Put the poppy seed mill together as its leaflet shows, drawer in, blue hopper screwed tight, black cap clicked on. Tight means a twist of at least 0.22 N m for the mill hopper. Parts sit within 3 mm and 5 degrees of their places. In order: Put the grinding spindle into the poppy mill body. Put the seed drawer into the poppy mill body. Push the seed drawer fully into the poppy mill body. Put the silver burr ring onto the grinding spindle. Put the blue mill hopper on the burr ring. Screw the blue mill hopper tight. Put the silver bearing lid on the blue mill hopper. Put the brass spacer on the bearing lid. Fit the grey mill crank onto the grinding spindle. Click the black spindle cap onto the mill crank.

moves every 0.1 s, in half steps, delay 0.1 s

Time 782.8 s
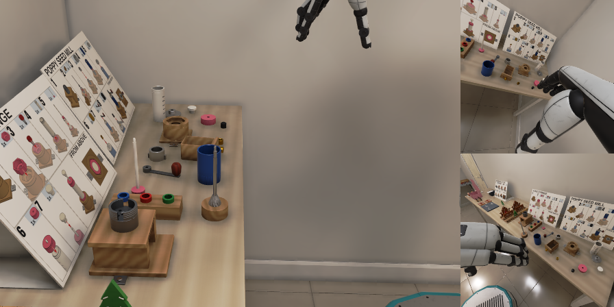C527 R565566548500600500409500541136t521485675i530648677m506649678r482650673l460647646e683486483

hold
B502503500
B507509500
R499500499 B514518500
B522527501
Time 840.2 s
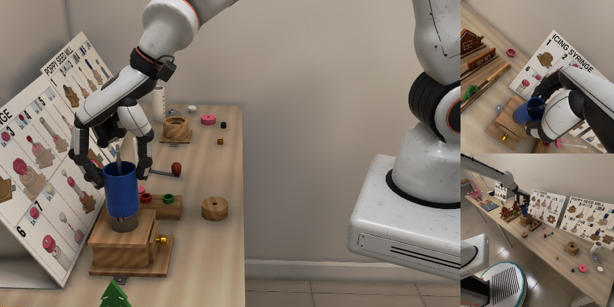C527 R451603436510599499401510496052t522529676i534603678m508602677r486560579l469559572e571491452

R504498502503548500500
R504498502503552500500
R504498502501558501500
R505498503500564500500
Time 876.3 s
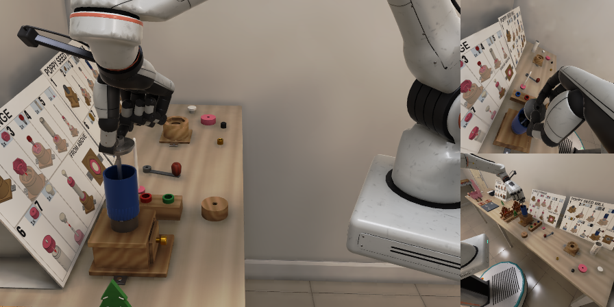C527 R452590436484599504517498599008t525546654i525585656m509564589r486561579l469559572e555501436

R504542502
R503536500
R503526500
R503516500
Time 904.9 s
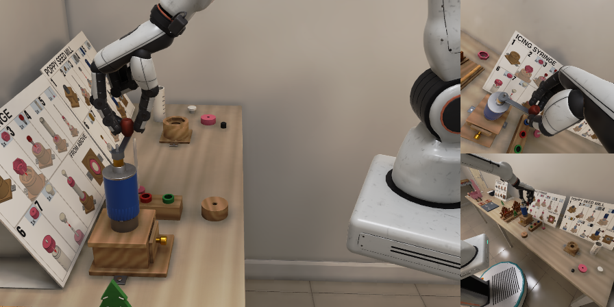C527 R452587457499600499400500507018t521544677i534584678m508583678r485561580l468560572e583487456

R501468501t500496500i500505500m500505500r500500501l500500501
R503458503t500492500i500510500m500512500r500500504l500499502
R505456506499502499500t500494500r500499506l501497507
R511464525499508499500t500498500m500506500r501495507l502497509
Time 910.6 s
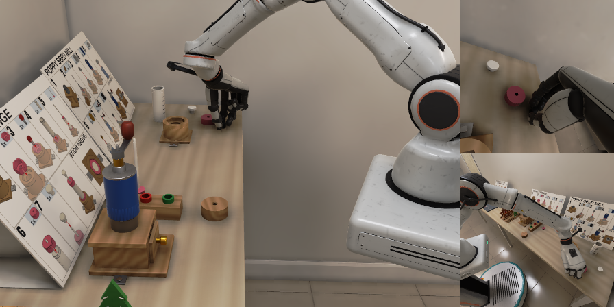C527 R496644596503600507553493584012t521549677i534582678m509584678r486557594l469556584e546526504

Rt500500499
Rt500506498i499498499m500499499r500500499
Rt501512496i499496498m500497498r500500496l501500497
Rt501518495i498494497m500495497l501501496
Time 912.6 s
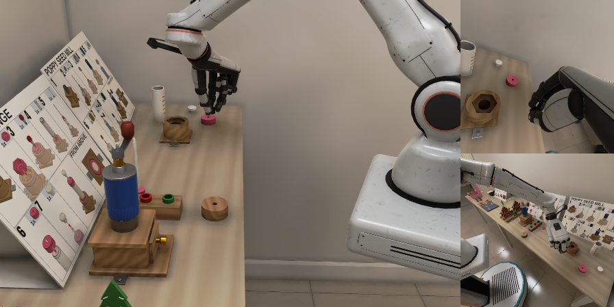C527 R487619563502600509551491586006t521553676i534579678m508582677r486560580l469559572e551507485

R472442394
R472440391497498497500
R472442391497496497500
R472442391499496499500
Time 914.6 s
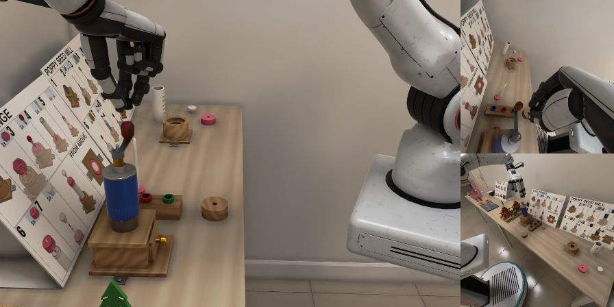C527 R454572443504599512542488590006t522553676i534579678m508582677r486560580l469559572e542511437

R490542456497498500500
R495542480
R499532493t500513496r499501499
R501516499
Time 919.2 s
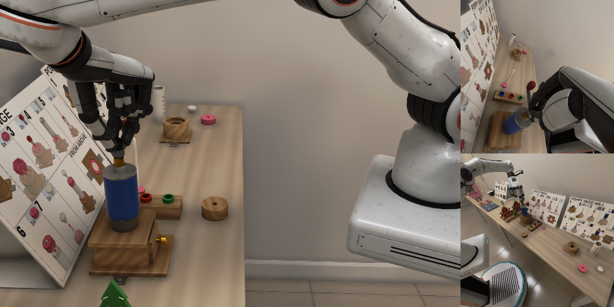C527 R451586434505599510541489590005t521555675i533579678m508583678r486561580l468560573e536519431

R503504500
R503504500
R503500500
hold
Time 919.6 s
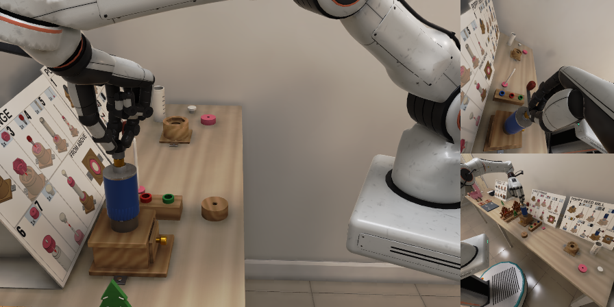C527 R451587434505599510541489590005t521555675i533579678m508583678r486561580l468560573e536519431

hold
Rt502521492i498489496m500489495
Rt501506498i499497499m500497499
Rt500499500i500501500m500501500
Rt500499500i499502500m500501500
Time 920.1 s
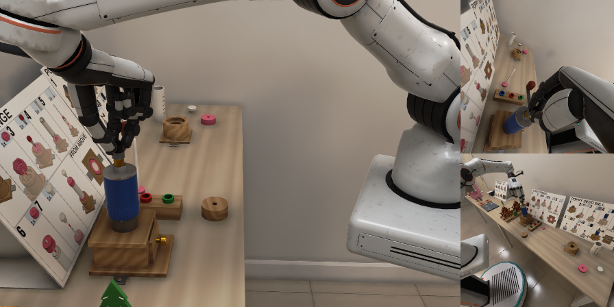C527 R451587434505599510541489590006t521554676i534579678m508584678r486561580l468560573e536519431

Rt500499500i500502500m500501500
Rt500498500i500502500m500502500
Rt501493500i500507500m500506500r500499502l500499502
Rt501491500i500510499m501508499r500496505l501497504
Rt501493501i500508500m501505500r501495507l501497508
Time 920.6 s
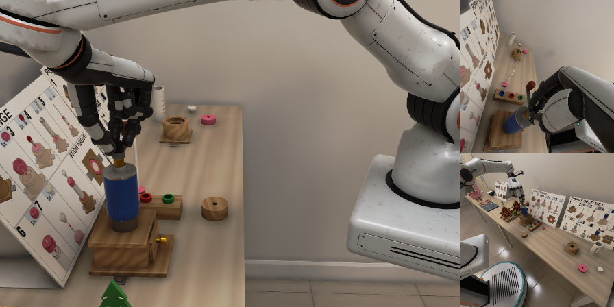C527 R451587434505599510541489590014t521550676i534584678m508588678r486561580l468559573e536519431

Ri500503500m501500500r500498508l501499505
Ri500499500r500500506l501500504
Rm500498500r500501505l501500502
Ri500499500r500500503l500500502
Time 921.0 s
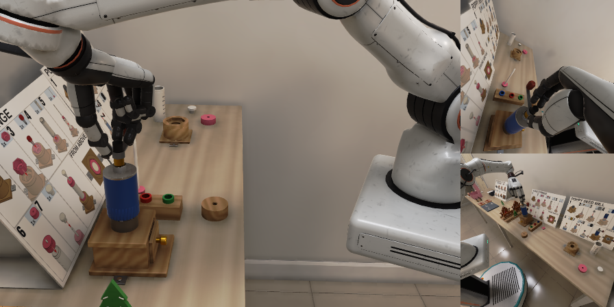C527 R451587434505599510541489590027t521543677i534591678m509591678r486557589l469557580e536519431

Rr500500503l500500502
Rl500500502
R503494500
R503480500l501499501
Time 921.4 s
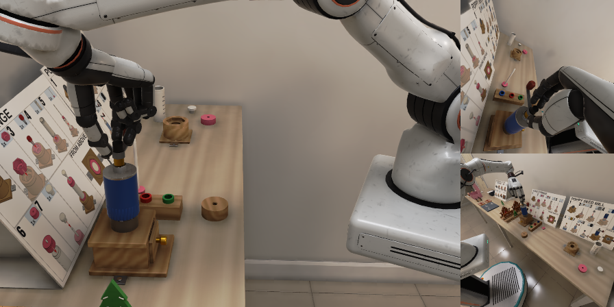C527 R451587434505599510541489590026t521543677i534590678m509591678r486557593l469556583e536519431

R503462503l501499501
R503450503
R507448502
R521450503
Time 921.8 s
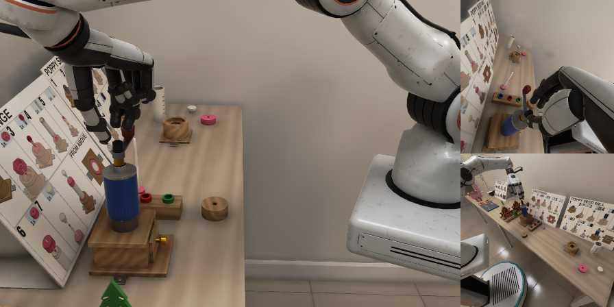C527 R451578434504599510541489590026t521543677i534590678m509591678r486557594l470555584e537519431

R539454505
R558452507
R572452508
R577456509
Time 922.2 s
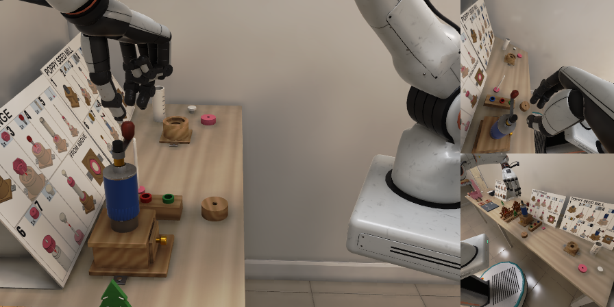C527 R460568435504599510541490590026t521543677i534590678m509591678r486557594l470555584e544511433

R577464509
R572478508
R558494507
R538508506
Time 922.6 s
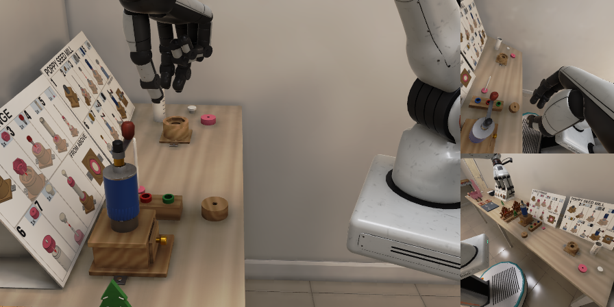C527 R475562436503599510541490591026t521543677i534590678m509591678r486557594l470555584e558499437

R521516503
R510512502
hold
hold
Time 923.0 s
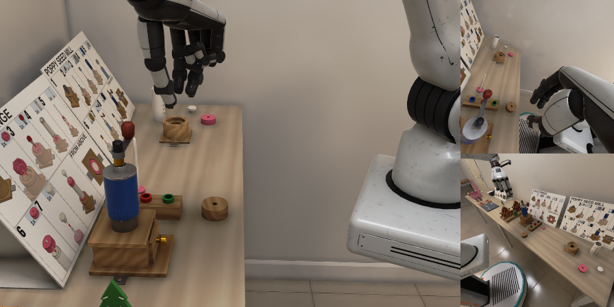C527 R479564436504599510541489590026t521543677i534590678m509591678r486557594l470555584e562496438

hold
hold
hold
hold
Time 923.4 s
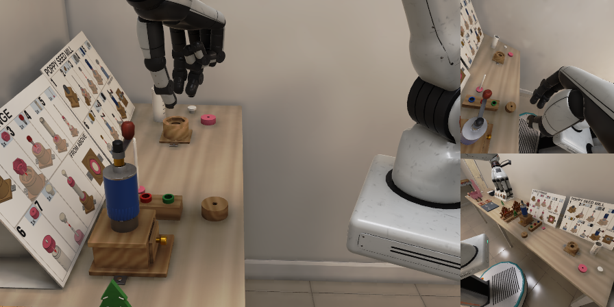C527 R479564436505599510541489590026t521543677i534590678m509591678r486557594l470555584e562497438

hold
hold
hold
hold
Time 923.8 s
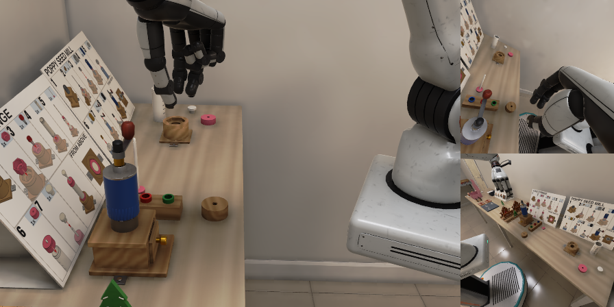C527 R479564436505599510541489590026t521543677i534590678m509591678r486557594l470555584e562497438

done
